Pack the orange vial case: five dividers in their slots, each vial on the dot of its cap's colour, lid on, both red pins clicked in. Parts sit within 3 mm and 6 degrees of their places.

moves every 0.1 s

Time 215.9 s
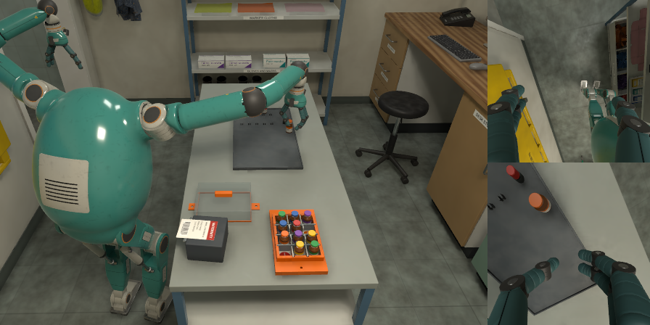C537 R551702582500600500587500451028t500477645i512522646m488522646e506642522 L305661641500600501597500475126t500575645i512426647m488426647e250628595

R500502554
R500505551
R500510540
R500513526
R501509512
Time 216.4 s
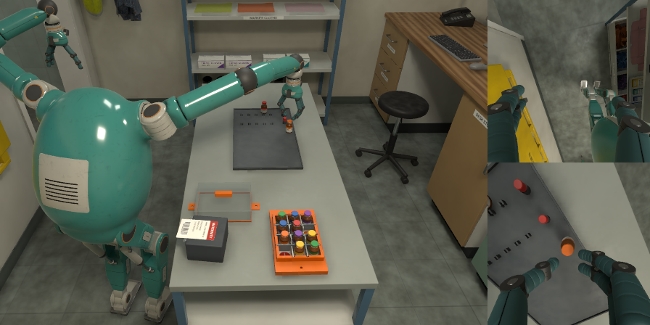C537 R551705605500600500587500451028t500477645i512522646m488522646e500640551 L305661641500600501597500475126t500575645i512426647m488426647e250628596

R500503504
hold
hold
R500507501500500501500
R500514501
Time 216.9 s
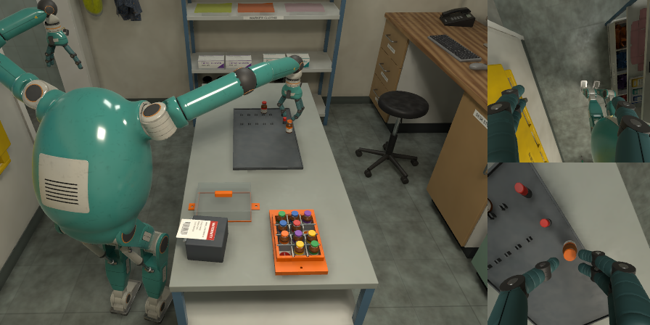C537 R551706606500600500587500451028t500477645i512522646m488522646e500641553 L305661641500600501597500475126t500575645i512426647m488426647e250628595

R500516501
R500512500
R500507500
hold
R500500500
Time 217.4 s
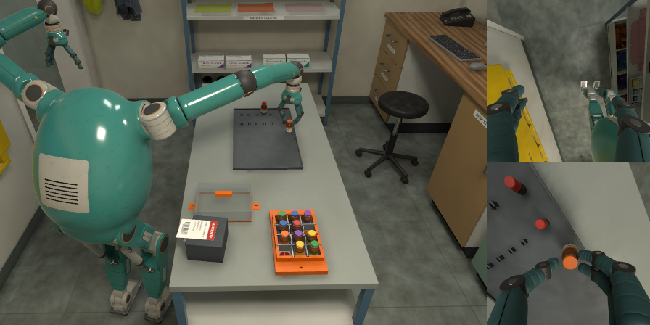C537 R551712607499600500587501451028t500477645i512522646m488522646e500643554 L305661641500600501597500475126t500575645i512426647m488426647e250628595

hold
Rt500503500i500497500m500496500
Rt500504500m500495500
Rt500504500i500496500
Rt500504500i500497500m500496500
Rt500504500i500497500m500497500
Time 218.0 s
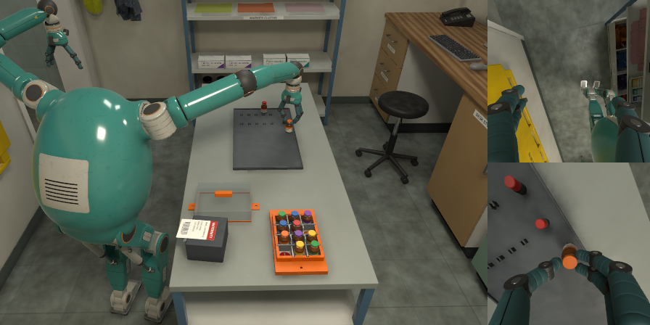C537 R551712606499600500587501451018t500482645i512518646m488516647e500643553 L305661641500600501597500475126t500575645i512426647m488426647e250628595

Ri500497500
Rt500502499i500499500m500498499
Rt500505498i500497499m500495498
Rt500508497i500495498m500493497
hold
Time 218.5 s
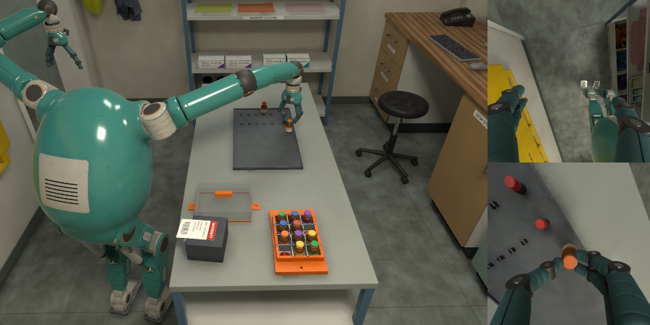C537 R551712606499600500587501451014t500484645i512516646m488515646e500643553 L305661641500600501597500475126t500575645i512426647m488426647e250628595

Rt500508497i500494498m500493498
hold
Rm500492498
R500499500t500508497
R500491500t500509497i500494498
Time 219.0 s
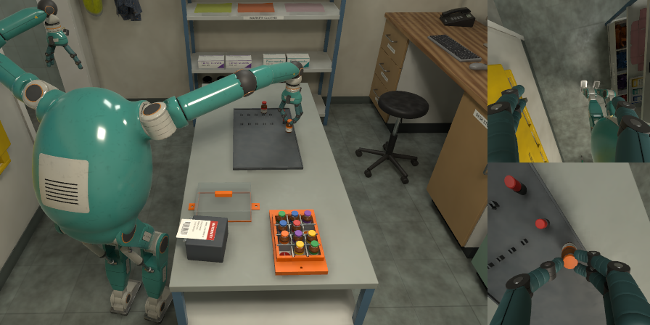C537 R551712606499600500587501451013t500484645i512516645m488515646e500643553 L305661641500600501597500475126t500575645i512426647m488426647e250628595

R500481500m500492497
R500468500i500493498m500491497
R500461500t500509496
R499464500t500510496
R499473500
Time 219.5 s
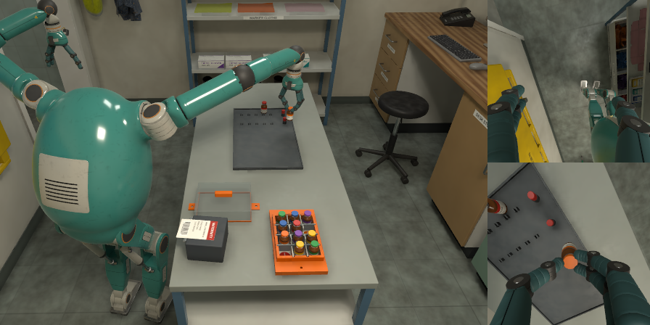C537 R551695607499600501587501451013t500485645i512516646m488515646e498638554 L305661641500600501597500475126t500575645i512426647m488426647e250628595

R500486500t500511496i500492498m500490497
R500496500
R500500500i500492497m500490496
hold
Rt500509497i500493498m500491497 B499500500
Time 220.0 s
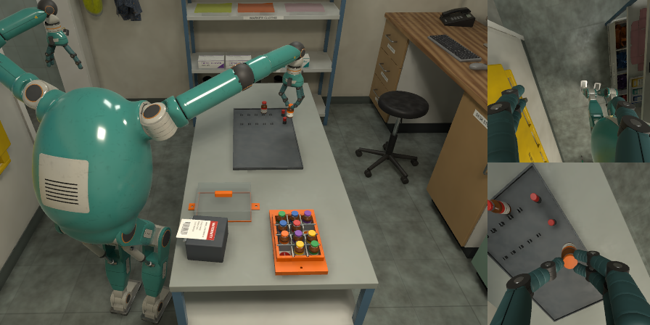C537 R551693607499600500587501451013t500485645i512515646m488514646e498638555 L305661641500600501597500475126t500575645i512426647m488426647e250628595

Ri500494498m500492497 B494500500
B484499500
Rt500508496i500495498m500493497 B472498500
Rt500508497 B461497500
B451497499
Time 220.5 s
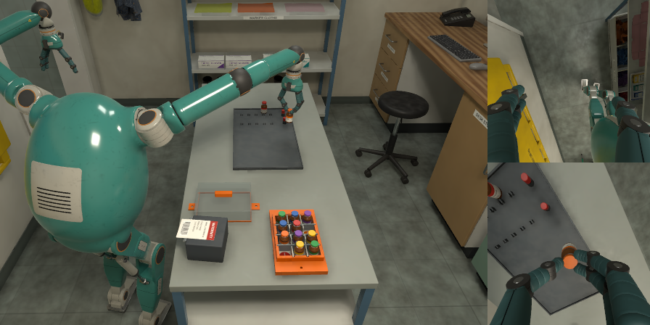C537 R549693594499600500587501451013t500484645i512515646m488514646e496638544 L303661628500600501597500475126t500575645i512426647m488426647e248628585

Rt500509497i500494498m500492497 B444497499
Rt500510496i500493498m500491497 B438496499
B435496500
B433496500
B434496500
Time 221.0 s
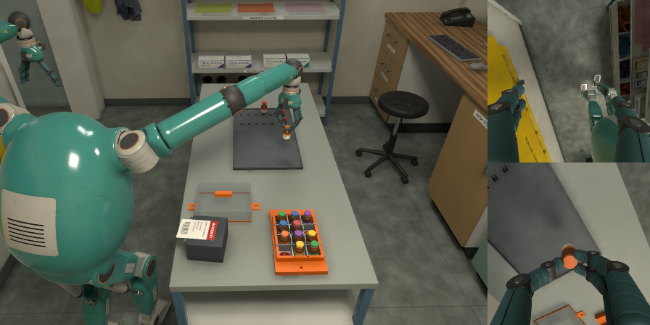C537 R543693559499600500587501451013t500484645i512515646m488514646e490638511 L297661594500600501597500475126t500575645i512426647m488426647e242628552

B437496499
B443496499
B450497499
B458498500
Rt500509497i500494498m500492497 B468498500
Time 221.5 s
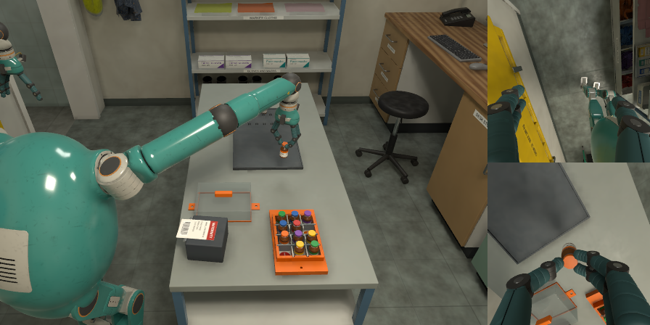C537 R538693531499600500587501451013t500484645i512515646m488514646e484638481 L292661566500600501597500475126t500575645i512426647m488426647e237628524

B479499500
B490499500
Rt500508497
hold
Ri500495498m500493498
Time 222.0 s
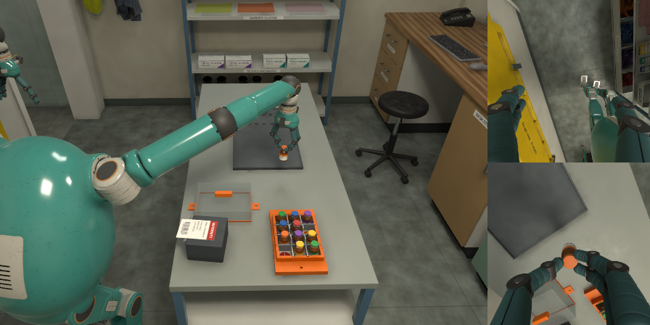C537 R537693528499600500587501451013t500484645i512515646m488514646e483638476 L292661563500600501597500475126t500575645i512426647m488426647e236628518

hold
hold
Rt500507497
hold
hold
hold
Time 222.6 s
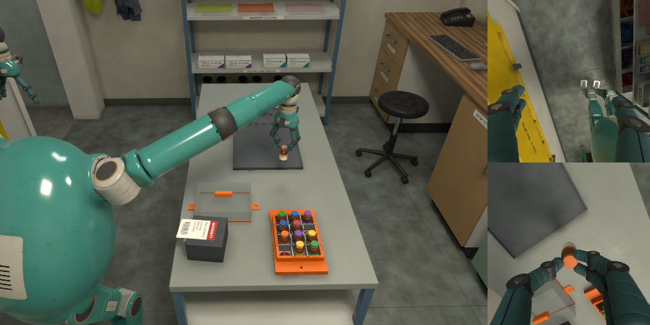C537 R537693528499600500587501451013t500484645i512515646m488514647e483638476 L291661563500600501597500475126t500575645i512426647m488426647e236628518

R502500490500496500500
R504500479500491500500t500509497i500494498m500492497
R506499467500486500500
R507499460500483500500
R508500456500482500500
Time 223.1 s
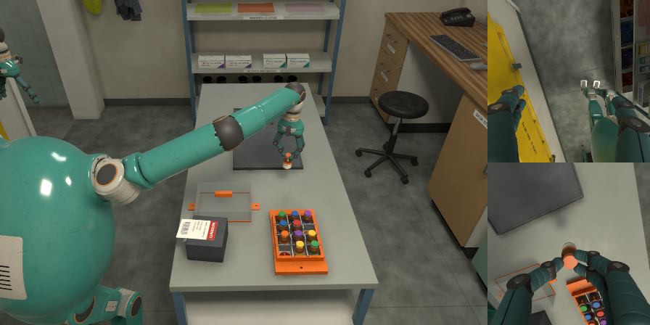C537 R540693513499600500596500471013t500484645i512515646m488514647e488636461 L291661563500600501597500475126t500575645i512426647m488426647e236628518

R509500456500481500500
R508500456500481500500
R508500456500481500500t500507497i500495498m500493497
R508500456500481500500
R508500455499481500500
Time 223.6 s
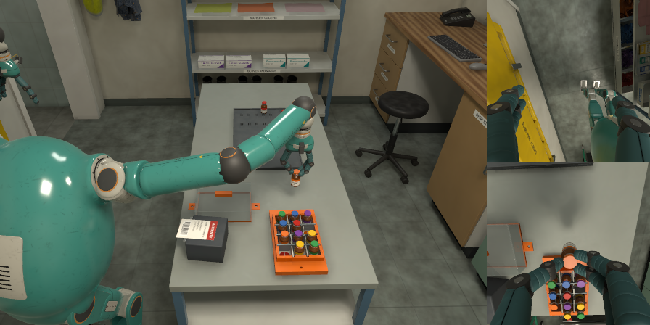C537 R544693489499600500600500507013t500484645i512515646m488514646e493646438 L291661563500600501597500475126t500575645i512426647m488426647e236628518

R508500456499481500500t500508497e500518471
R508500456500482500500t500510496i500494498m500492497e498515472
R508500455500482500500t500511496i500493498m500491497
R508501456499481500500
R508502457499481500500e495506479
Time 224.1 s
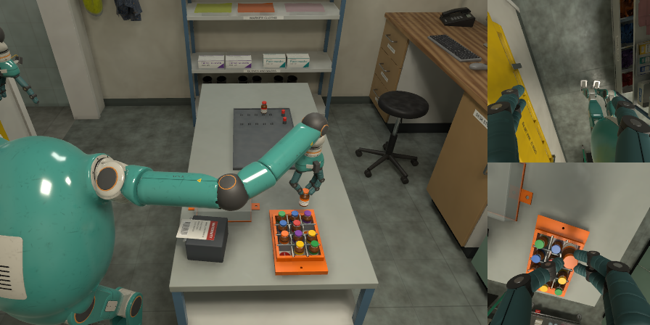C537 R549693465499600500592501540013t500485645i512515646m488514646e492655423 L291661563500600501597500475126t500575645i512426647m488426647e236628518

R508504458499483500500i500492497e493500479
R506509466500490500500e495502482
R504512478t500509497i500493498
R503509489m500491497
R501504496499500500500m500492497
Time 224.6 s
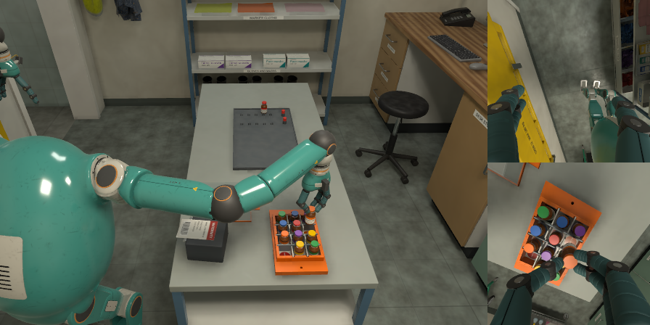C537 R551697452499600500586501551013t500484645i512515646m488514646e489657415 L291661563500600501597500475126t500575645i512426647m488426647e236628518

Rt500508497i500494498
Ri500495498m500493498
R500501501t500507497m500494498
R501508501501500500500
R501516500t500506498i500496499
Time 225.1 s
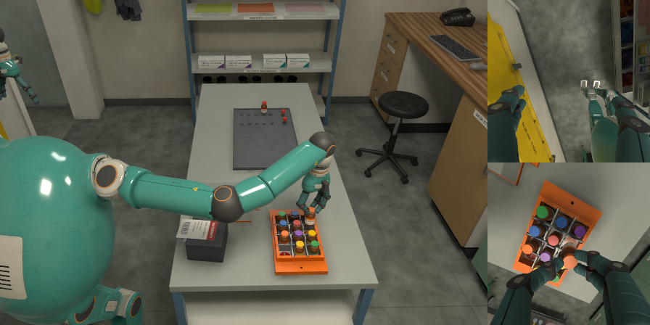C537 R551699452499600500586501551013t500484645i512515646m488515647e489657415 L291661563500600501597500475126t500575645i512426647m488426647e236628518

R501523500502500500500
R501527500t500507497i500495498m500493497
R500525500
R500520500m500494498
R500514500t500508497m500493498
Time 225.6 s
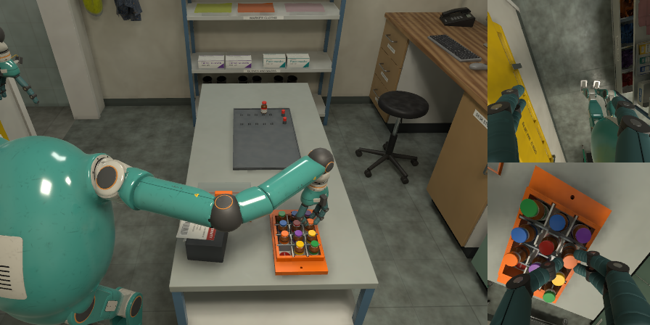C537 R551712452499600501586500551013t500484645i512515646m488514646e489663413 L291661563500600501597500475126t500575645i512426647m488426647e236628518

R500508500t500510496i500493498m500492497
R500504500t500511496m500491497
hold
hold
hold
Rt500505499i500496499m500496499
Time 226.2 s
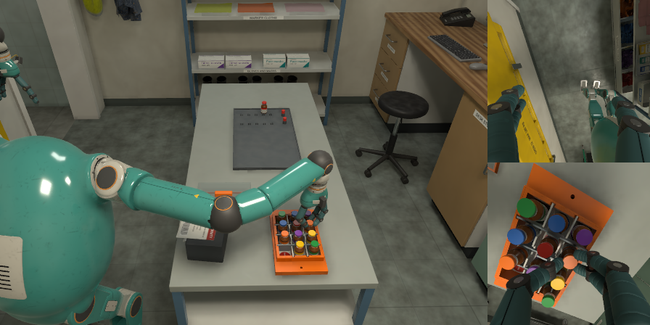C537 R551713452499600501586500552013t500484645i512515646m488514646e489663413 L291661563500600501597500475126t500575645i512426647m488426647e236628518

Rt500499500i500499500m500499500
Rt500499500i500502500m500502500
Rt500498500i500503500m500503500
Rt500497500i500504500m500504500
Rt500495500i500505500m500506500
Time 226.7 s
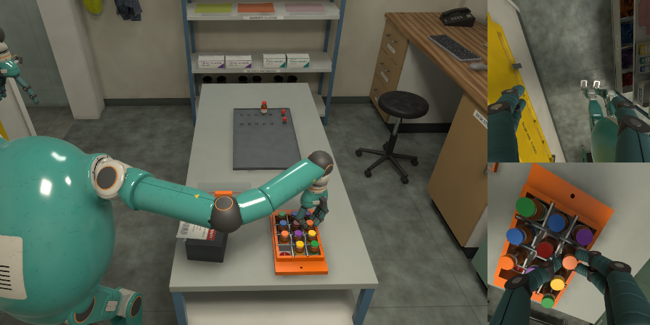C537 R551713452499600501586500551019t500481645i512518646m488517647e489664413 L291661563500600501597500475126t500575645i512426647m488426647e236628518

hold
hold
hold
hold
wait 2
R500494500
